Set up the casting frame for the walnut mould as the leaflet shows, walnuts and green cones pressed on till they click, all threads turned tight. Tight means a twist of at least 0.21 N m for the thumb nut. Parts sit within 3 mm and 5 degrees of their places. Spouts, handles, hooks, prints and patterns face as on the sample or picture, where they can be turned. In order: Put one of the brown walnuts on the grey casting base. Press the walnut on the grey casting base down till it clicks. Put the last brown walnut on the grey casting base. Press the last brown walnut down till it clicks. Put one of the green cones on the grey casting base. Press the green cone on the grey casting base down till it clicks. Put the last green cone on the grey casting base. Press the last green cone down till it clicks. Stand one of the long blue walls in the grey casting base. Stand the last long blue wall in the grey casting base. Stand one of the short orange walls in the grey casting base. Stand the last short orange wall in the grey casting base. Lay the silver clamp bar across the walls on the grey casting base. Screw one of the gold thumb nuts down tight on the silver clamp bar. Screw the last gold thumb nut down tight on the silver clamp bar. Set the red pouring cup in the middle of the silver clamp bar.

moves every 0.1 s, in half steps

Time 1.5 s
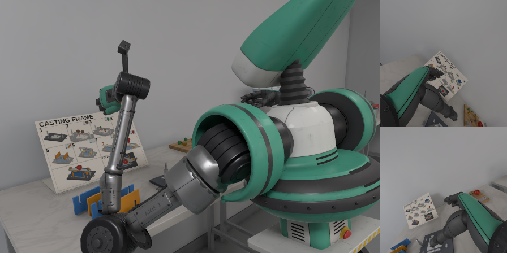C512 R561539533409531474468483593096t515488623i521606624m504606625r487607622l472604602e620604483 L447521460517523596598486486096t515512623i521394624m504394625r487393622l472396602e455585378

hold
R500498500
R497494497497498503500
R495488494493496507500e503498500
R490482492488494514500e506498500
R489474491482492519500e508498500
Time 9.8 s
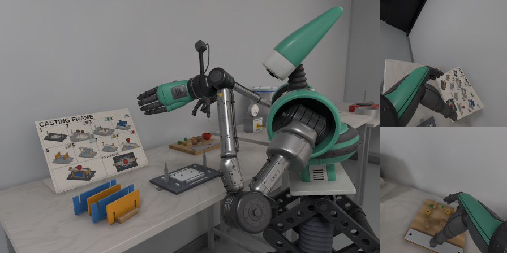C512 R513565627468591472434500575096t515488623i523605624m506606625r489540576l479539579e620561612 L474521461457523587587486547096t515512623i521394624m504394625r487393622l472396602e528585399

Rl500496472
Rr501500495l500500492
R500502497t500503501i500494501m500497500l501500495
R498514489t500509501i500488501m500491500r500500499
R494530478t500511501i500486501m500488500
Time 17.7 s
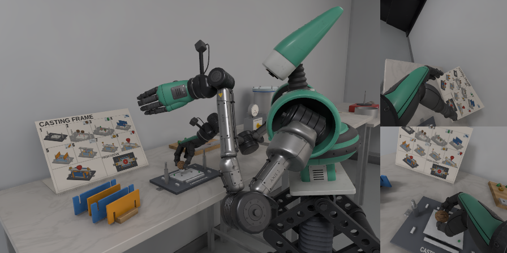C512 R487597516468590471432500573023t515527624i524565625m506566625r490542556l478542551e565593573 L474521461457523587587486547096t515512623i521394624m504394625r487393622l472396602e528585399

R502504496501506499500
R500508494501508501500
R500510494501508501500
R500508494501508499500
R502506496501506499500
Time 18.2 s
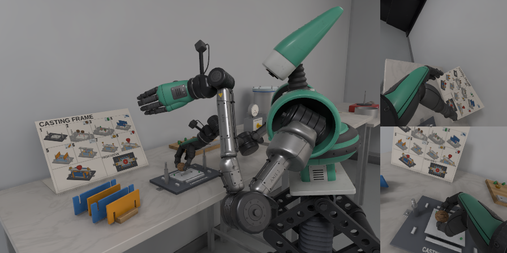C512 R487599515467591474437499577023t515527624i524565625m506566625r490542556l478542551e564593570 L474521461457523587587486547096t515512623i521394624m504394625r487393622l472396602e528585399

R500506497500504500500
hold
R501504499
hold
R500502500
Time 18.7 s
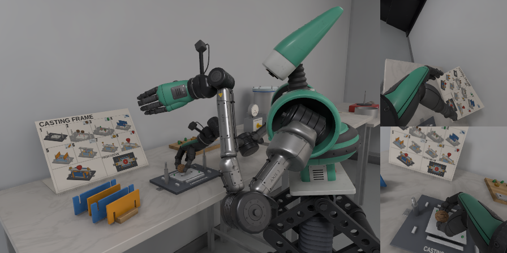C512 R487600515467591475438499578023t515527624i524565625m506566625r490542556l478542551e564594569 L474521461457523587587486547096t515512623i521394624m504394625r487393622l472396602e528585399

R500502500
R500504500
hold
R500504500
hold
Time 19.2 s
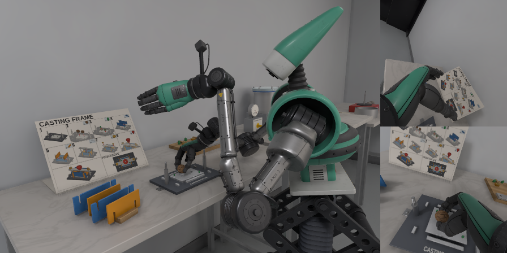C512 R487600515467591475438499578023t515527624i524565625m506565625r490542556l478542551e564594569 L474521461457523587587486547096t515512623i521394624m504394625r487393622l472396602e528585399

R500506500
R500498500
hold
hold
Ri498489497r500501500
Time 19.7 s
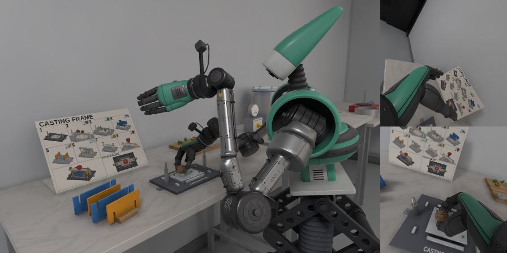C512 R487601515467591475438499578023t515527624i524565625m506566625r490542556l478542551e564594569 L474521461457523587587486547096t515512623i521394624m504394625r487393622l472396602e528585400

hold
hold
R503498500
R503498497
R503498497
R504498496
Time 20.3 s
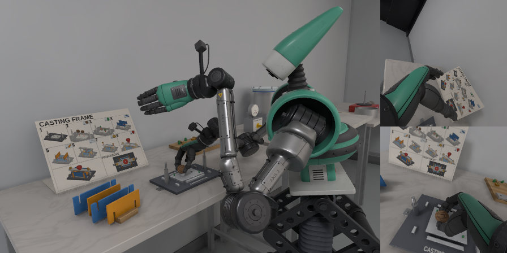C512 R487600515467591475438499579023t515527624i524565625m506566625r490543556l478542551e564594569 L474521461457523587587486547096t515512623i521394624m504394625r487393622l472396602e528585400

hold
hold
hold
R500498500t502509498i499494498m500496498
R498498504500500500500t501500500i500499500m500499500
R498498504t500499500i500501500m500501500
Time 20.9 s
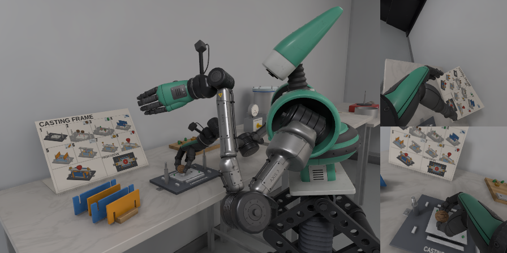C512 R487600515467591475438499579025t515526624i524566625m506566625r490543556l478542551e564594569 L474521461457523587587486547096t515512623i521394624m504394625r487393622l472396602e528585400

R498500504t499499500i500502500m500502500
R499502501t499499500i500502500m500503500
Rt500498500i500503500m500503500
Rt500492500i500508500m500508500r500498503l501499503
Rr500497504l500499503
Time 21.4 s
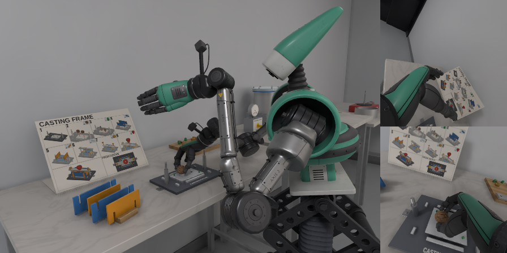C512 R487601515467591475438499579033t515523624i524570626m506571625r490542556l478542551e565594569 L474521461457523587587486547096t515512623i521394624m504394625r487393622l472396602e528585399

Rt500495500r500498506l501498506
R500498500l500499504
R500486500l500500503
R500468500r500500502l500500502
R497456500503496497500r500500502
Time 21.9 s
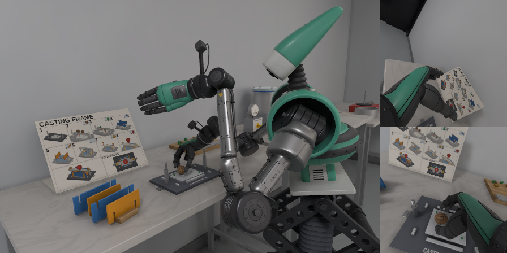C512 R487598515466591475438499579043t515518624i524576626m506576625r490540563l478540557e563593569 L474521461457523587587486547096t515512623i521394624m504394625r487393622l472396602e528585400

R496454501505490493500r500500502
R490466504508482488500r500500502l501500501
R486486505511476482500r500500502
R481500506512472478500
R481504506512470478500l500499501e477464513
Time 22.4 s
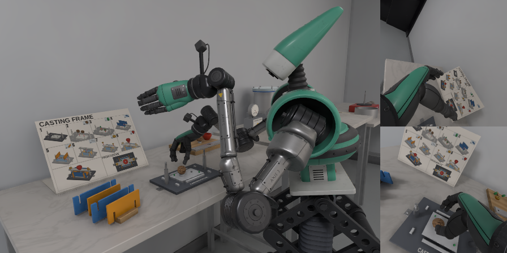C512 R484592516482596478426502568043t515518624i524576626m506576625r490540566l479540559e558588569 L474521461457523587587486547096t515512623i521394624m504394625r487393622l472396602e528585399

R483504505512470478500e475454520
R483504505512472478500e475454517
R483504505512472478500
R483506505512472478500e479466500
R484504503512474481500e480460505
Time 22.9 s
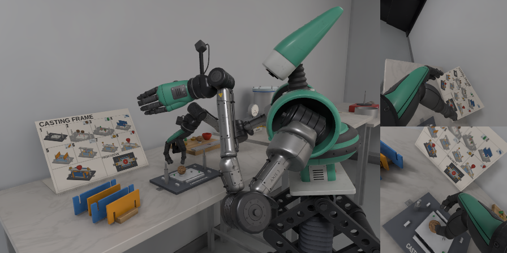C512 R481594517505599487413511548043t515518624i524576626m506576625r490540566l478539559e552578571 L474521461457523587587486547096t515512623i521394624m504394625r487393622l472396602e528585400

R484502503509476483500e481454509
R490506504506484489500e487464509
R494510503505490493500e492476510
R499512501e498492507
R499512501e501500504
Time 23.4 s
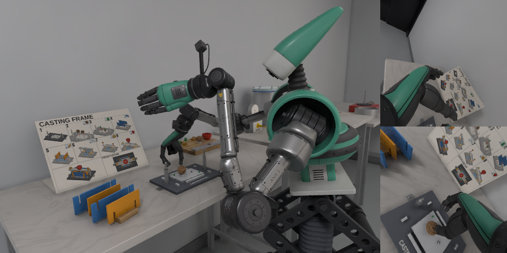C512 R479595518516599494408517537043t515518624i524576626m506576625r490540566l478539559e549570573 L474521461457523587587486547096t515512623i521394624m504394625r487393622l472396602e528585400

R500516500
R501520499
R503526500
R503530500t501502500
R501532501501500499500t502502501
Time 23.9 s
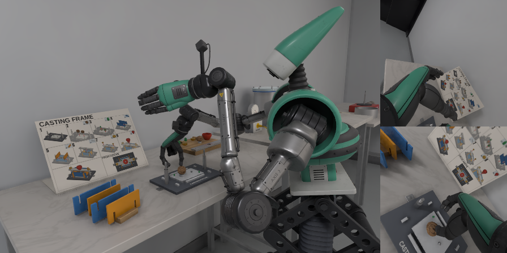C512 R479596518516599493408517536045t514516624i524576626m506576625r490540566l478539559e549570573 L474521461457523587587486547096t515512623i521394624m504394625r487393622l472396602e528585400

R503532500
R503532500t502503501
Rt502504501
hold
R503526500t503503501i499502500m500501500
R503508500
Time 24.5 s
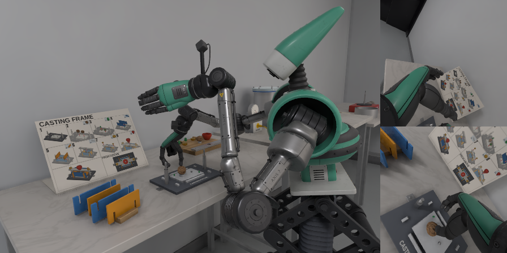C512 R478596518518598492409519536045t514516624i524576626m506576625r490540566l478539559e549570573 L474521461457523587587486547096t515512623i521394624m504394625r487393622l472396602e528585400

R505490506t503502501i500501500
R510474526503502506500
R516464553500504508500t501499500
R524476583497506508500t499498500
R529492603495506507500t498498499
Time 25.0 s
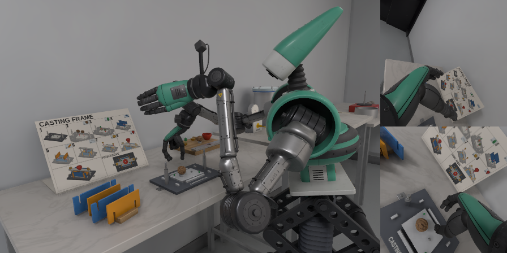C512 R481591528514599492409516538044t517518625i524577626m506577625r490540566l478539559e553570580 L474521461457523587587486547096t515512623i521394624m504394625r487393622l472396602e528585399

R530500613495506507500e572506583
R530502613495504507500e577500579
R531500612497506506500e581498572
R531500612497506506500e583496562
R531500612495506507500
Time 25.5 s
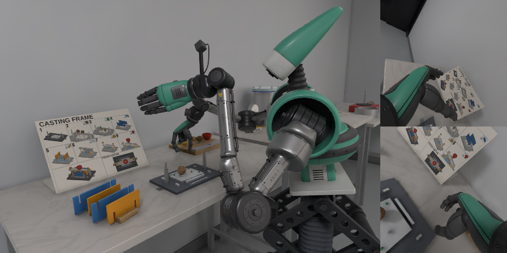C512 R489591556507599488410512542046t515516624i524577626m506577625r490540566l478539559e573571599 L474521461457523587587486547096t515512623i521394624m504394625r487393622l472396602e528585400

R531502612494506505500
R531502612494506505500
R530500611495506507500
R530502611497506506500
R530500611497506506500
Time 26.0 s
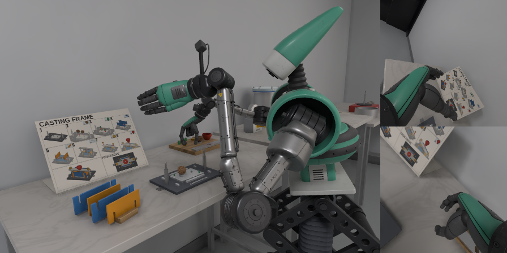C512 R496592584501599484412508546046t515516624i524577626m506577625r490540566l478539559e595567610 L474521461457523587587486547096t515512623i521394624m504394625r487393622l472396602e528585400

R530500613495506507500
R530500613495506507500e574456519
R531502612495506507500
R531500612495506507500
R531502612495506507500
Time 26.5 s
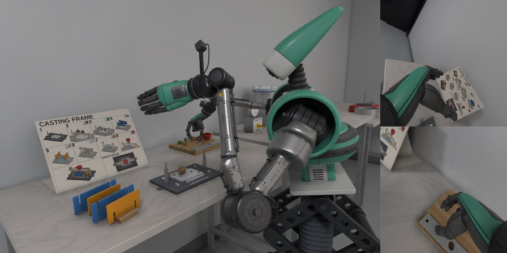C512 R504592613494598480414505550046t515516624i524577626m506577625r490540566l478539559e612557614 L474521461457523587587486547096t515512623i521394624m504394625r487393622l472396602e528585400

R528502609495506507500
R527502602495506507500
R524500589497506506500
R518500565498504504500
R511500539
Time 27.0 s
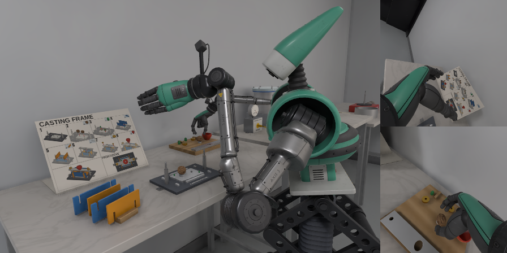C512 R510592636488597477416502554046t515516624i524577626m506577625r490540566l478539559e619551614 L474521461457523587587486547096t515512623i521394624m504394625r487393622l472396602e528585400

R506500519
R501498507
hold
hold
hold
R501500499500504500500
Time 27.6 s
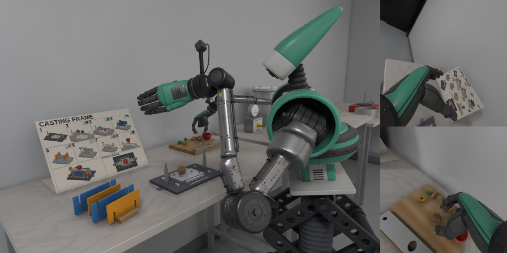C512 R511592639488597477416502554046t515516624i524577626m506577625r490540566l478539559e619551614 L474521461457523587587486547096t515512623i521394624m504394625r487393622l472396602e528585400

R501500499500510500500
R501500499500518500500
R502500496500524500500
R502500496500530500500
R502500496500536500500
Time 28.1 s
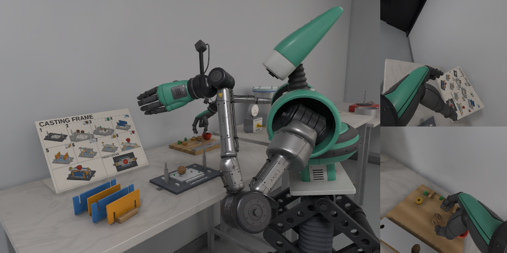C512 R511592638484597479426502567046t515516624i524577626m506577625r490540566l478539559e620550614 L474521461457523587587486547096t515512623i521394624m504394625r487393622l472396602e528585400

R503500497501538499500
R503500494501538499500
R503500494501536499500
R502498496501536501500
R502498496501536501500
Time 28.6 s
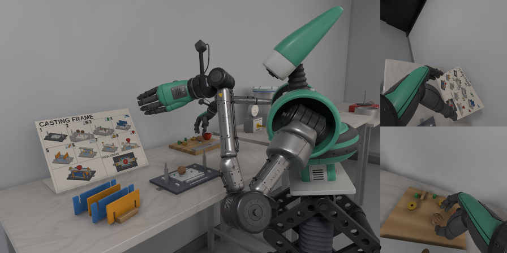C512 R511592637478597486451502587046t515516624i524577626m506577625r490540566l478539559e619551614 L474521461457523587587486547096t515512623i521394624m504394625r487393622l472396602e528585400

R502498496501536499500
R502498496501530499500
R500498497500522500500
R501500499500514500500
R500500500500508500500
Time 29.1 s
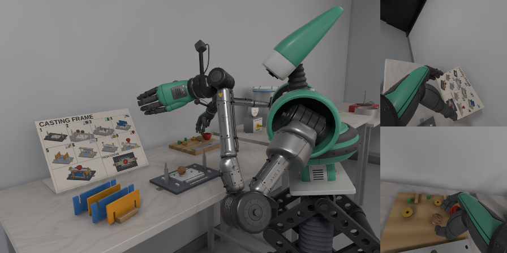C512 R511592637476597492473501596046t515516624i524577626m506577625r490540566l478539559e615555614 L474521461457523587587486547096t515512623i521394624m504394625r487393622l472396602e528585400

hold
hold
hold
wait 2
R499512501501502499500
R496524501503504500500
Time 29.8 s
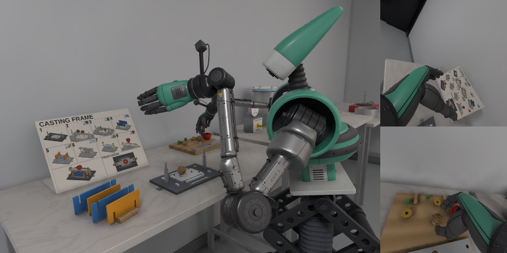C512 R511593637476597493475501597046t515516624i524577626m506577625r490540566l478539559e615556614 L474521461457523587587486547096t515512623i521394624m504394625r487393622l472396602e528585400

R494534500
R496532501
R499528501
R500522500t500503500i500497500m500497500
R501514499t500505500i500495500m500495500
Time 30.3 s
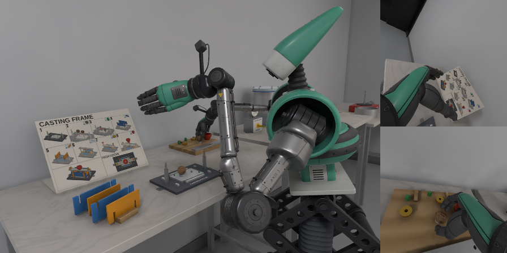C512 R510601637476597494476500597043t515517624i524576626m506576625r490540566l478539559e614558614 L474521461457523587587486547096t515512623i521394624m504394625r487393622l472396602e528585400

R500508500i500494500
Rt500504500i500494500m500495500
R500502500t500504500i500494500m500495500
Ri500494500m500495500
R500498500t500504500i500494500m500495500
